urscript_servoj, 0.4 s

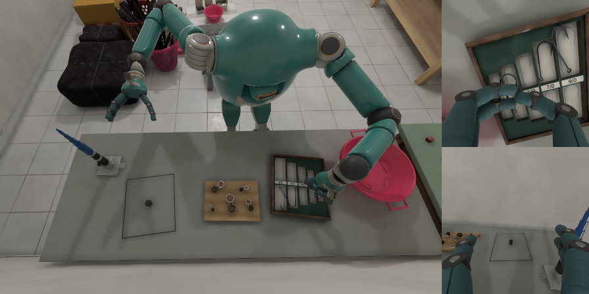R joints -56 27 65 144 156 -13 8, 266 -501 985, 99 -6 -14, -4 -99 12, 126, tips 0 -75 146, 12 74 147, -12 74 147. L joints 88 52 -45 95 76 -102 116, 553 156 802, 2 -5 -100, -51 -86 3, 0, tips 0 8 129, 12 -6 130, -12 -6 130. Torso joints 358. Base. Camera 700 -221 1567, -43 4 -90, 10 99 -1
servoj([-0.9805, 0.4791, 1.1376, 2.5083, 2.7215, -0.2327, 0.1343]) # right
rq_move(0) # right
set_thumb([0.000, -0.075, 0.146]) # right
set_index([0.012, 0.074, 0.147]) # right
set_middle([-0.012, 0.074, 0.147]) # right
servoj([1.5409, 0.9049, -0.7843, 1.6575, 1.3183, -1.7722, 2.0238]) # left
rq_move(255) # left
set_thumb([0.000, 0.008, 0.129]) # left
set_index([0.012, -0.006, 0.130]) # left
set_middle([-0.012, -0.006, 0.130]) # left
set_torso([0.358])
set_base([0.000, 0.000, 0.0000])

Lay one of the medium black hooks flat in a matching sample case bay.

servoj([-0.9803, 0.4778, 1.1415, 2.5082, 2.7232, -0.2355, 0.1353]) # right
servoj([1.5954, 0.7637, -0.8723, 1.4771, 1.3091, -1.7426, 2.3378]) # left
set_thumb([0.000, 0.007, 0.128]) # left
set_middle([-0.012, -0.004, 0.129]) # left
